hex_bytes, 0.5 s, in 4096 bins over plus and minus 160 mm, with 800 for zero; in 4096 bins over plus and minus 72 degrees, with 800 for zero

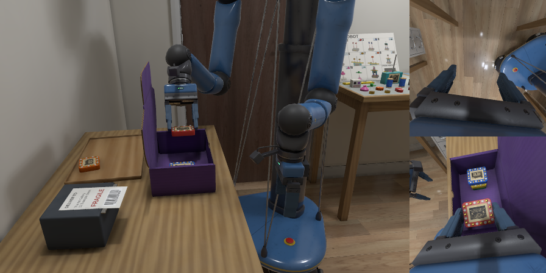R -72 301 813, 6 80 -60, -99 -1 -11, 65. L 200 461 663, -3 100 -2, 3 2 100, 94. Base. Camera 1211, -1 38 92, 100 3 0

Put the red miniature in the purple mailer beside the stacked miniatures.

805859C777FD77F83A6A6800800800800800800000800800800
